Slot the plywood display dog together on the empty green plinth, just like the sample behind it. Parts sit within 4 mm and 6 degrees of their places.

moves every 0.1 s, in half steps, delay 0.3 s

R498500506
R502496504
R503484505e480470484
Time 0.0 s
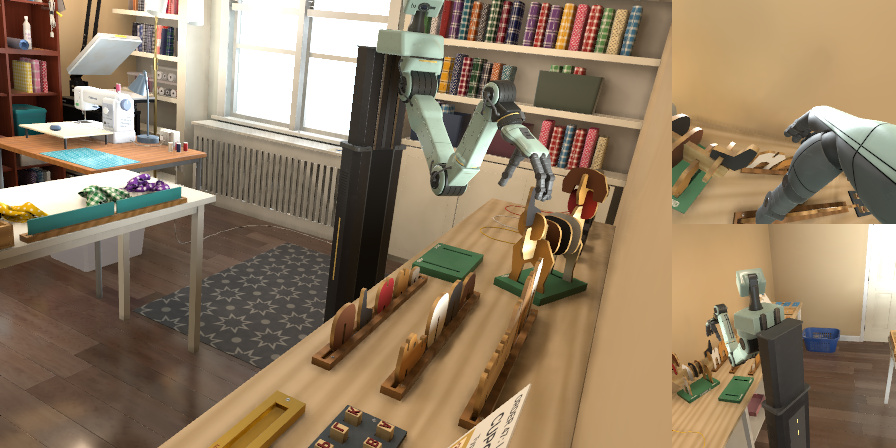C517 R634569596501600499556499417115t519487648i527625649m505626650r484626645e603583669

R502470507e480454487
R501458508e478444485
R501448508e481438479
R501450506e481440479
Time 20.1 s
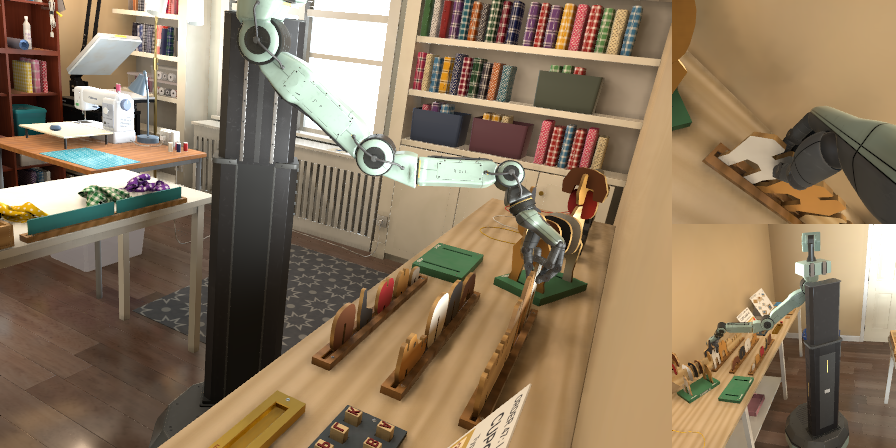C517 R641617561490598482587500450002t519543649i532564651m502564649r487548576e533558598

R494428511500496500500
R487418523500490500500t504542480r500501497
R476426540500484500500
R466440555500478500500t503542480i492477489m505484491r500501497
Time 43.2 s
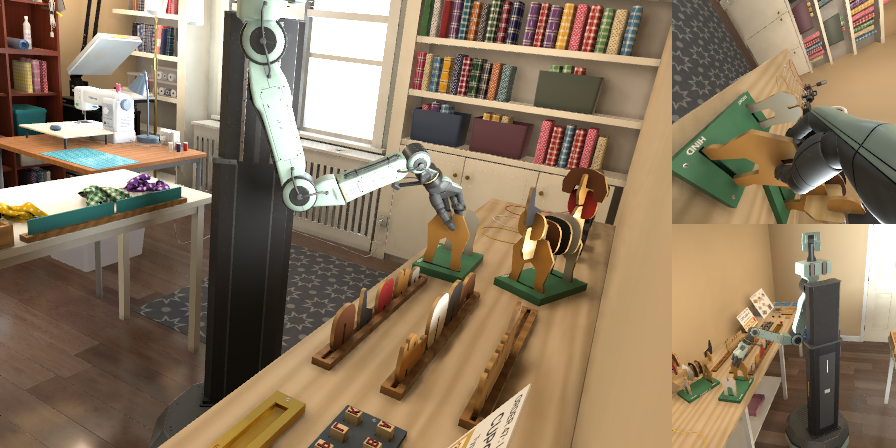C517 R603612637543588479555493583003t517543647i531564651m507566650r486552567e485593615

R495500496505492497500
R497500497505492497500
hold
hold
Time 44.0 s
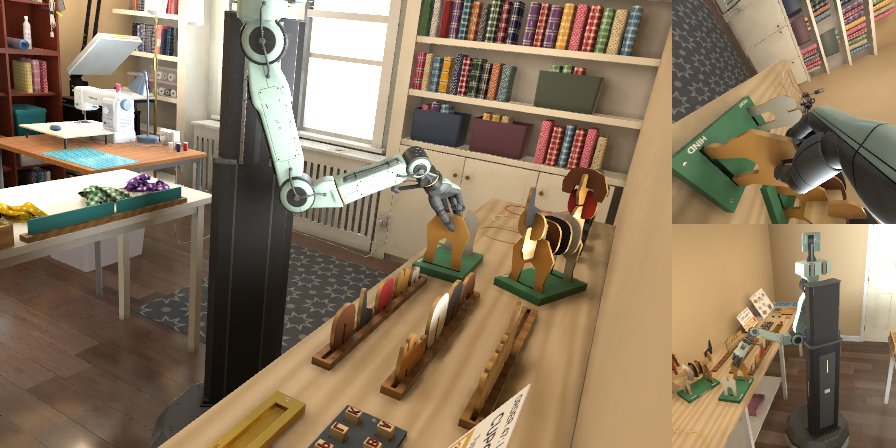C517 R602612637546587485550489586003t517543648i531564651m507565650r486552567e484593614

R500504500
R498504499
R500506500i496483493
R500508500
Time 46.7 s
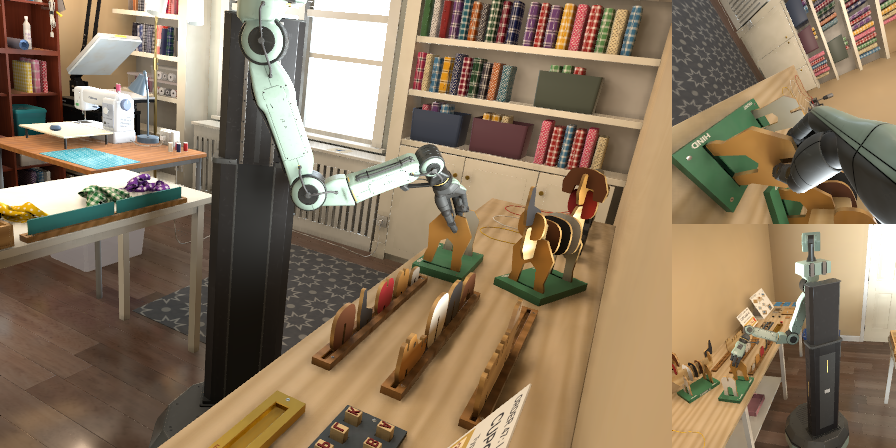C517 R604613636540591489543492590003t520543648i530565651m508565650r486552567e492590613

R499500502498500499500t506525490m499491496
R497502503497500497500
R496504505498500496500
R493504505497500495500
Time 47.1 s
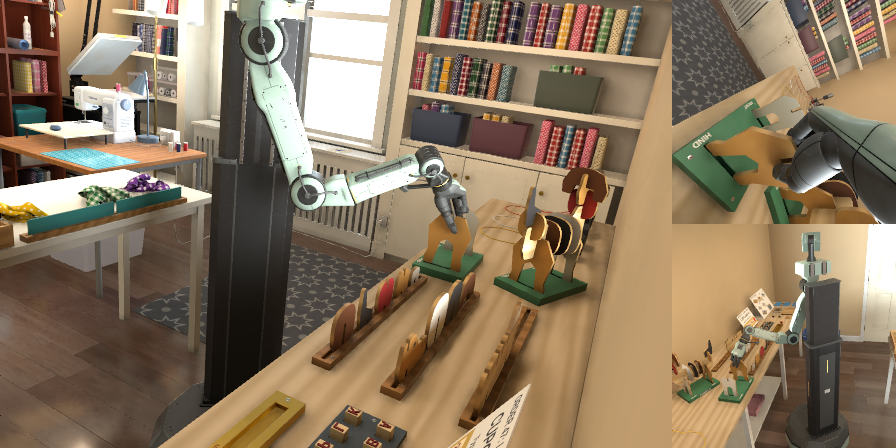C517 R604613635541591488543493590003t520543648i530565651m508565650r486552567e491591613

R492504504497500495500
R492506504497500495500
R493510502
R497512500
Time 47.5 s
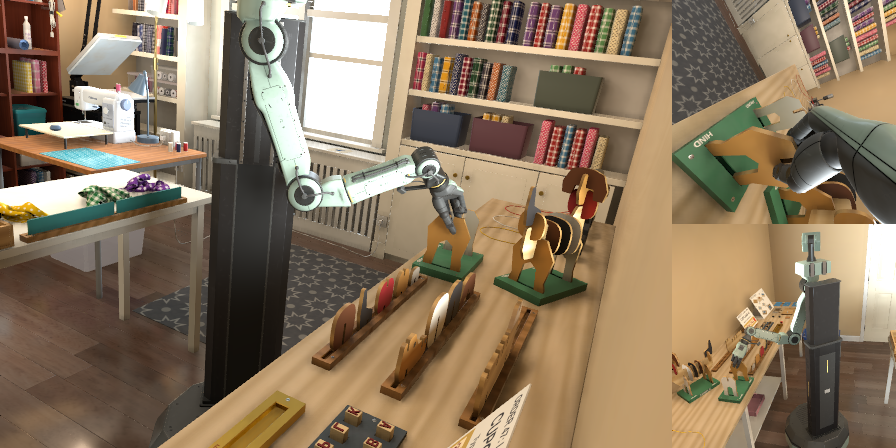C517 R603614636544589486543493590003t519543648i530565651m507565650r486552567e488592613

R500514500
R500516500
hold
hold
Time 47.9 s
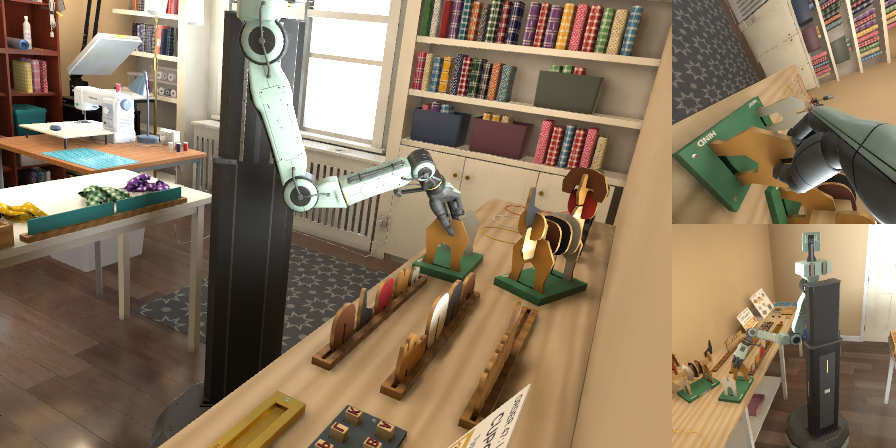C517 R602617637545588485542493590003t519543648i530565651m507565650r486552567e486592614

R500504500
hold
Rt504519494i498487495m500494497
Rt501506498i500496498m500498499
R500502497t500499500i500501500m500501500
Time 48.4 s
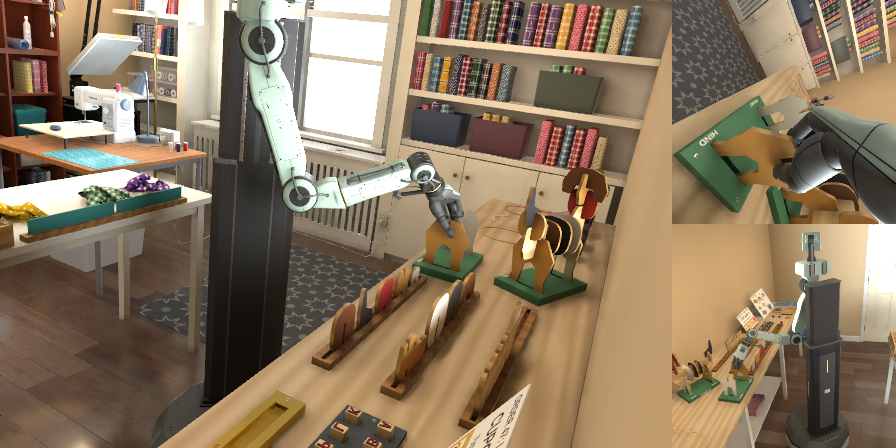C517 R602617637545588485542493590003t519543648i530565651m508565650r486552567e486593614

R500500497
R500498497i499501500m500501500
Rt501500500m500501500
Rt501497500i499503500m500503500
Rt501493500i500509500m500509500r500498504
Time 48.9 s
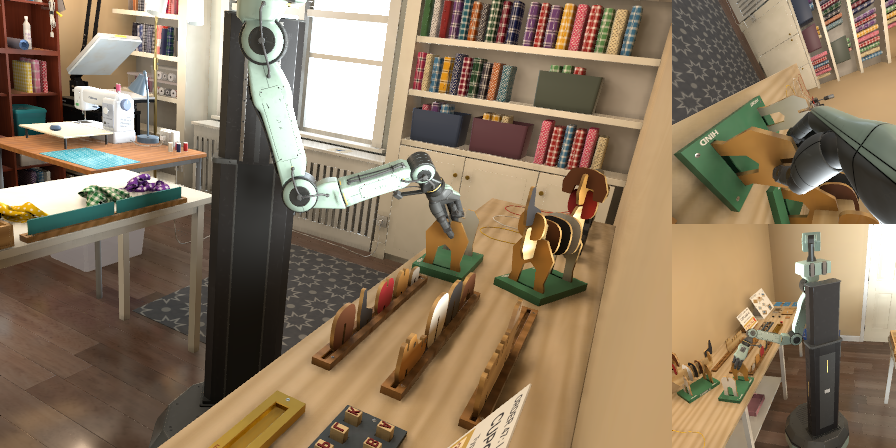C517 R602617636545588485542493590007t519541648i530567651m508567650r486552567e486593614

Rt500490500i500513499m500510500r500499506
Rt500494500i501509499r501499506
Rt500498500i501503499r501499507
R500488500i501500500m500502500r500499506
R499464502t500499501i501502500m500503500r500498505
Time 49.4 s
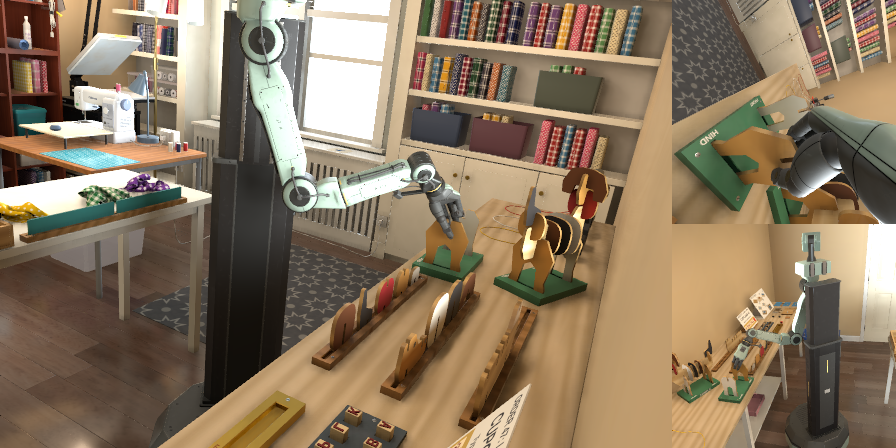C517 R602617636545588485542493590024t519533648i529577650m508576650r486551571e486592614

R498440496500502500500t500499500r500499503
R500424487500504500500
R502430466502512501500
R500448436500522503500
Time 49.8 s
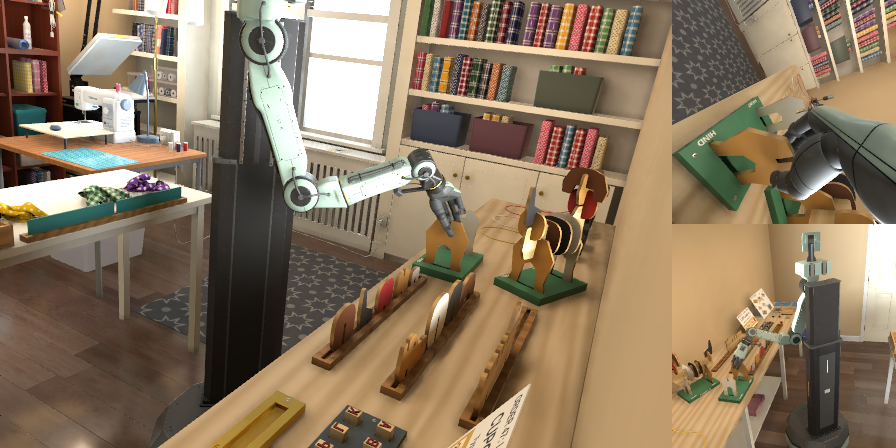C517 R602612636545588485543493590028t519532649i530579650m508579650r486549578e488592614

R501464413500530503500
R501476403502532504500
R501480403502534504500
R502482402500534503500
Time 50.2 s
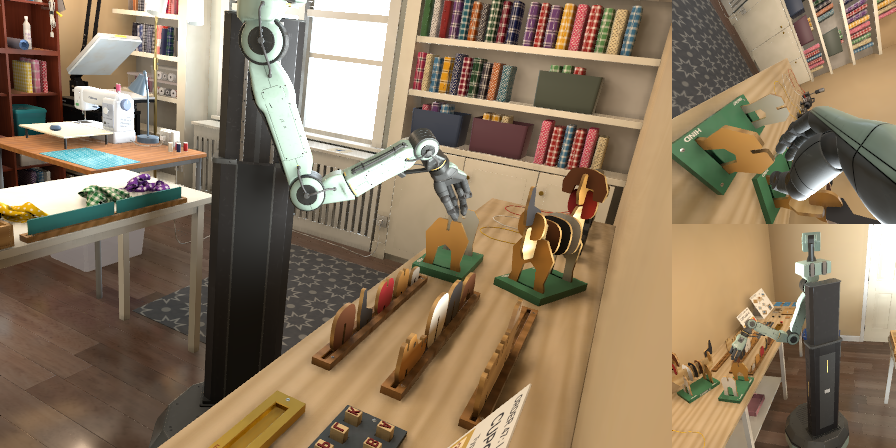C517 R602598626542589480553493584030t519532648i531581650m508580650r487549579e491590611

R502482402500534503500
R501484400502534504500
R501486400502534504500
R501490400500534503500
